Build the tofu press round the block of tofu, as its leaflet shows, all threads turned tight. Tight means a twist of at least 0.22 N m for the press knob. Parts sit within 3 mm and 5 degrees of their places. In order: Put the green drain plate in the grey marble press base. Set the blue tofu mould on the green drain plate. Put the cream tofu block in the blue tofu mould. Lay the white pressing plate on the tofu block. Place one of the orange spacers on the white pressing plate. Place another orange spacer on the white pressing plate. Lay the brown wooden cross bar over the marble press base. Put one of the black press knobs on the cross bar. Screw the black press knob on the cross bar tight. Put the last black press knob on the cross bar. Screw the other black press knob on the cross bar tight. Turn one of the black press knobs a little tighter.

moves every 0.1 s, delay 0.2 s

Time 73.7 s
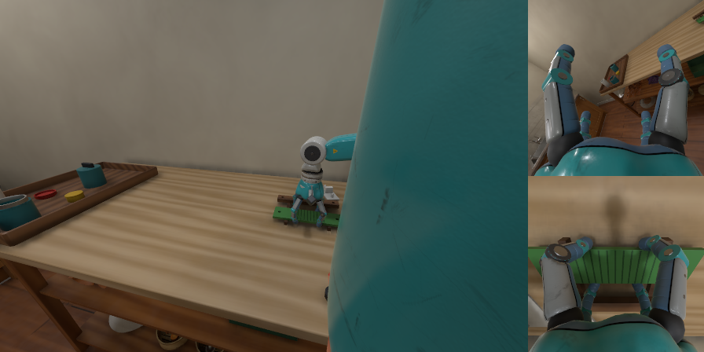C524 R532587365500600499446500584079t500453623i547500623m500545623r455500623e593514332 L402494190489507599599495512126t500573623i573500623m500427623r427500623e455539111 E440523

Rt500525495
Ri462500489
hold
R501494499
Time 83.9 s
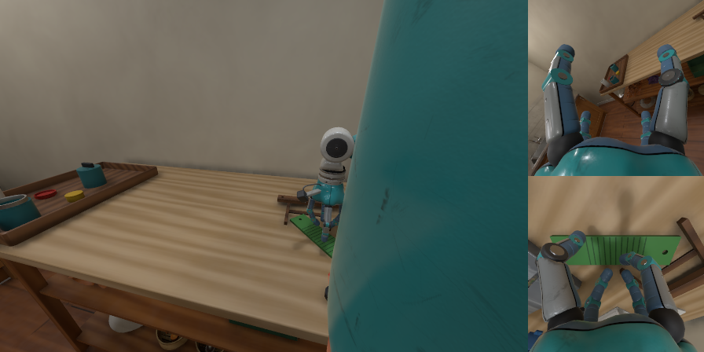C524 R538577345500600500526500597068t500442623i517500624m500523625r482500624e604519316 L402494190489507599599495512126t500573623i573500623m500427623r427500623e455539111 E440523

Ri507500501m500507500r492500501
Ri507500501m500507500r492500501
Ri508500501m500508500r492500501
R500505500i508500501m500508501r492500501
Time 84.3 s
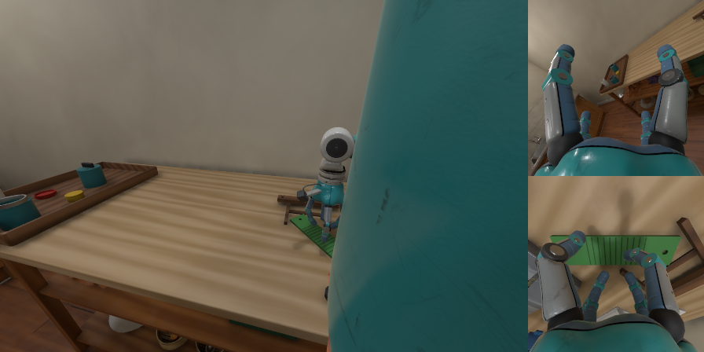C524 R538577345500600500526500597076t500442623i525500626m500531626r473500626e604519316 L402494190489507599599495512126t500573623i573500623m500427623r427500623e455539111 E440523

R501513500i508500500m500509500r492500500
R501518500i507500500m500508500r492500500
R500518500i508500500m500507499r492500500
R500515499i508500500m500507499r492500500
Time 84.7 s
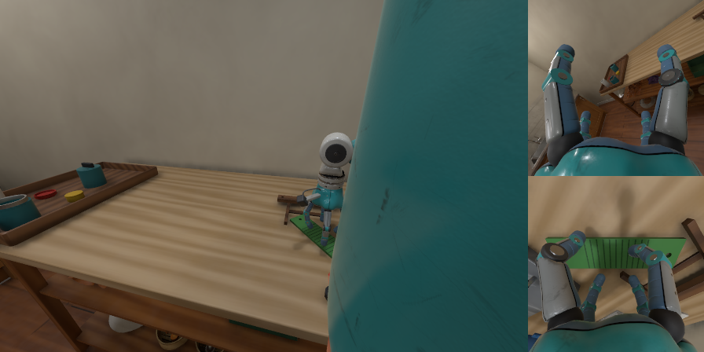C524 R538583345500600500526500597085t500442623i534500626m500541626r464500626e603520315 L402494190489507599599495512126t500573623i573500623m500427623r427500623e455539111 E440523

R500512499i508500500m500507499r492500500
R501508500i509500500m500508499r492500499
R501508500i511500501m500508499r490500500
Ri511500500m500508498r489500500
